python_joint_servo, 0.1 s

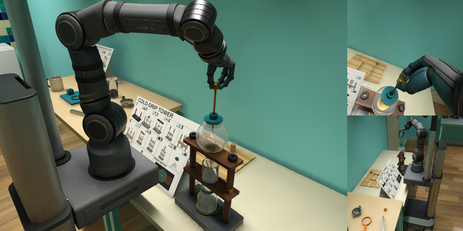R joints 55 -14 -9 105 38 77 -48, 296 -214 485, 9 31 -95, 97 -25 1, 11, tips 13 27 104, 17 51 106, 4 50 105. Torso joints 569. Base. Camera -220 -625 708, 59 68 -44, 75 -66 -1
arm.servo_j([0.953, -0.250, -0.161, 1.840, 0.655, 1.344, -0.835])
arm.gripper.move(0.011)
arm.move_thumb(0.013, 0.027, 0.104)
arm.move_index(0.017, 0.051, 0.106)
arm.move_middle(0.004, 0.050, 0.105)
torso.move(0.569)
base.move(0.000, 0.000, 0.000)

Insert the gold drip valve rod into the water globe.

arm.servo_j([0.947, -0.258, -0.172, 1.968, 0.672, 1.250, -0.915])
arm.gripper.move(0.000)
arm.move_thumb(0.015, 0.043, 0.099)
arm.move_index(0.017, 0.039, 0.101)
arm.move_middle(0.004, 0.046, 0.103)
